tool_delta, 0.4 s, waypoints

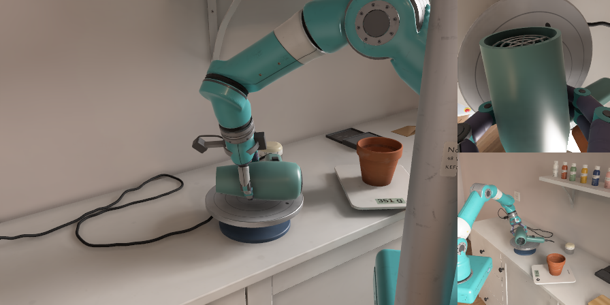R 25 383 775, 16 92 35, 10 -37 92, 53, tips 0 -35 122, 10 30 123, -10 34 123. Camera 1317, -2 38 92, 100 5 0

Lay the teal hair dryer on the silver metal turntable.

R510501503505484540485t500543483i500467489m500462487
